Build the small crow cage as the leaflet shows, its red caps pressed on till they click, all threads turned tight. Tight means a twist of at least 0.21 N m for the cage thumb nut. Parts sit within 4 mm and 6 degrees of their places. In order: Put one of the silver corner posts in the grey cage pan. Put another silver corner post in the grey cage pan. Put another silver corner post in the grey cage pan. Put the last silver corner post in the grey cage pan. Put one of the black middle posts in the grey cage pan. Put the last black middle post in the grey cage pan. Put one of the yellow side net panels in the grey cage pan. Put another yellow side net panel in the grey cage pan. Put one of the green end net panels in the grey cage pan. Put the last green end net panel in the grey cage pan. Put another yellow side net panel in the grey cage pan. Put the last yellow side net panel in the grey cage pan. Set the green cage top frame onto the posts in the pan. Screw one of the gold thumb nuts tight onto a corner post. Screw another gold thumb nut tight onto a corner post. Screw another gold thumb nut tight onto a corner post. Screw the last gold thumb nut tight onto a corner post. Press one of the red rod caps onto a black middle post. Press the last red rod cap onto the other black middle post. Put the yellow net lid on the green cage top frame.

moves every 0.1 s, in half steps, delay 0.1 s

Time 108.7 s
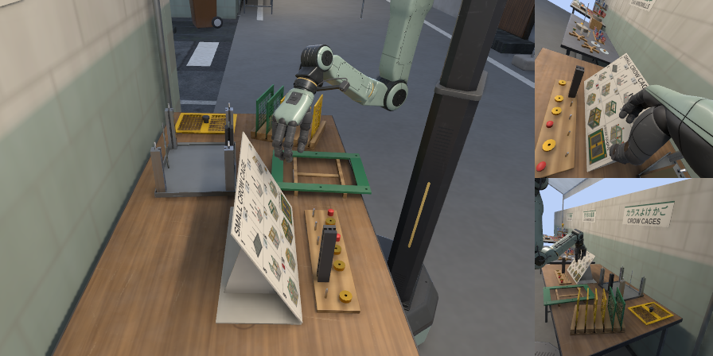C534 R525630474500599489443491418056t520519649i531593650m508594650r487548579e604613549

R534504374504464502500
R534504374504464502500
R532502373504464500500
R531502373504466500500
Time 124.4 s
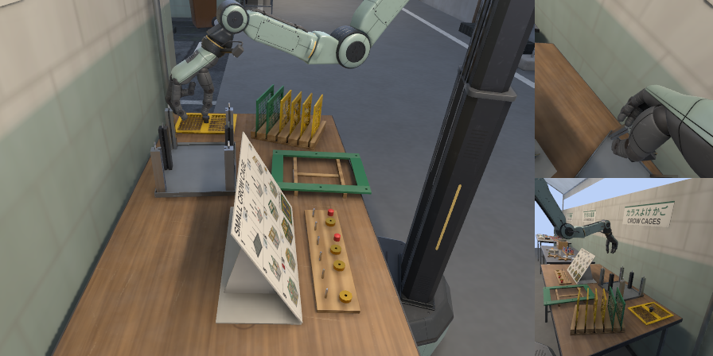C534 R458607485502600502406503467038t519527649i531584650m508585650r487548580e562571525

B473498558
B475499552
B478499546
B481499540
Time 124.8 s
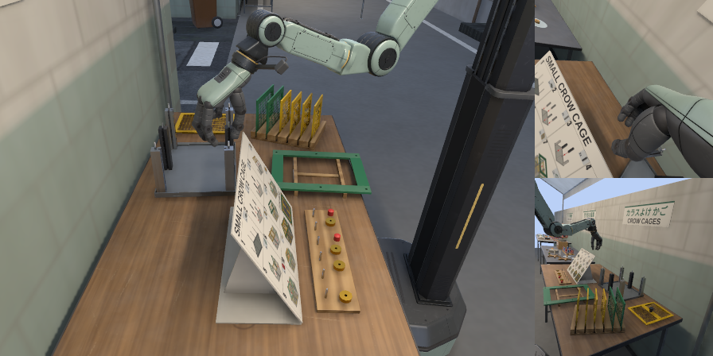C534 R482607452502600502413503451038t519527649i531584650m508585650r487548580e577571509

R498500504 B485499532
B490500521
R496502503 B496500510
R494502504 B504500506
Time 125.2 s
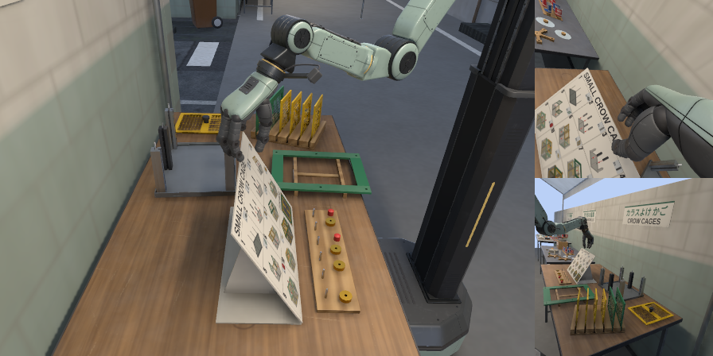C534 R495607437501600502417502444038t519527649i531584650m508585650r487548580e587571501

B515500512
R495502502 B527500523
R495504497501500498500 B538501533
R495504496 B546501540
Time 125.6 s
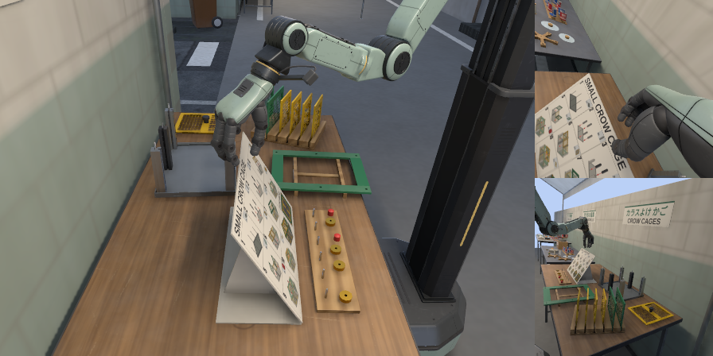C534 R491606431501600502420502440038t519527649i531584650m508585650r487548580e582571499

R498504495 B552502544
B554502545
B551502543
B546502538
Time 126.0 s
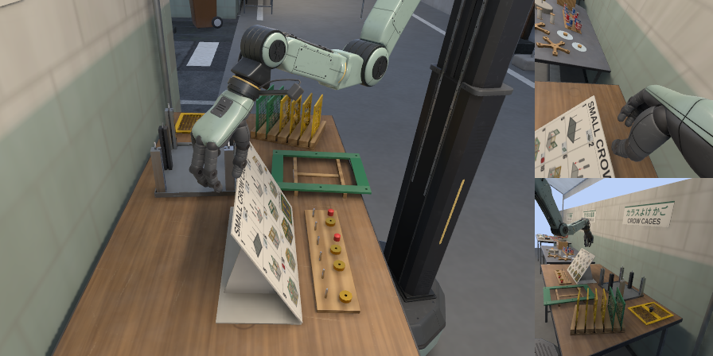C534 R483607407502600503428503430038t519527649i531584650m508585650r487548580e565571487

B538501532
R504496502 B527501522
R503496504 B514500512
hold
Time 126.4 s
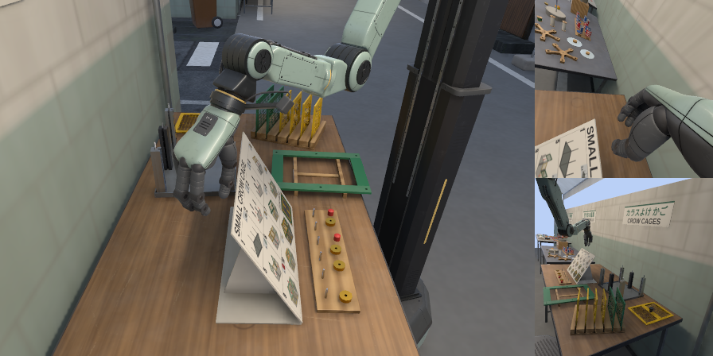C534 R480608391502600503435503424038t519527649i531584650m508585650r487548580e553571477

R505494504
R503496504
hold
hold
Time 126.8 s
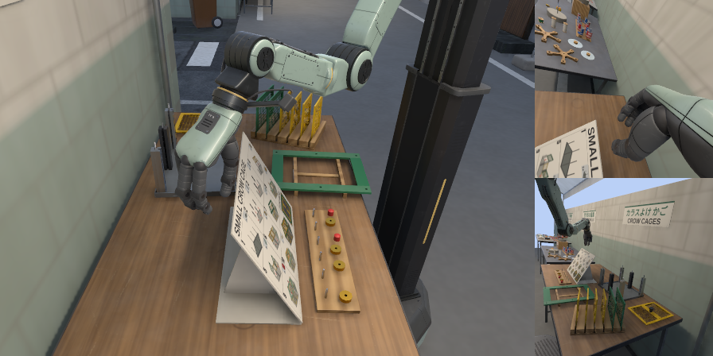C534 R481607392501600503435503424038t519527649i531584650m508585650r487548580e552571477

hold
hold
hold
hold
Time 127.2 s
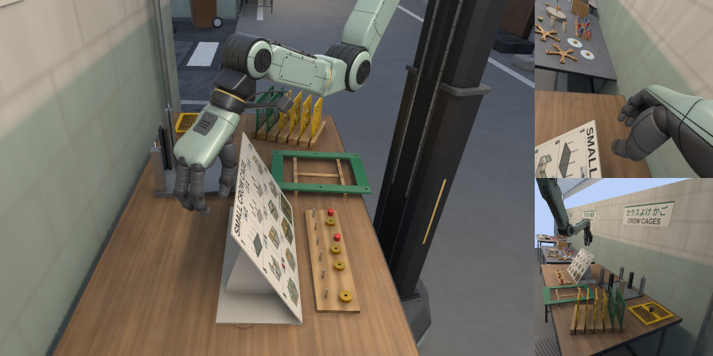C534 R480607392501600503435503424038t519527649i531584650m508585650r487548580e552571477

hold
hold
hold
hold
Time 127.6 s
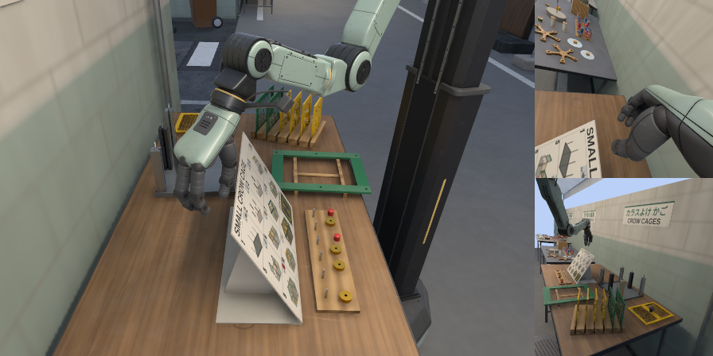C534 R480607392501600503435503424038t519527649i531584650m508585650r487548580e552571477

hold
hold
R498490513500502500500
R498478528500504500500
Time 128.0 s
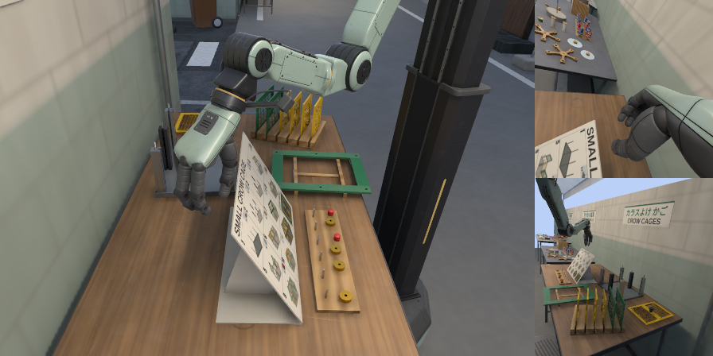C534 R480607392501600503435503424038t519527649i531584650m508585650r487548580e552571477

R495458551500506500500
R493440570500508500500
R492428585500510500500
R492424594502512501500
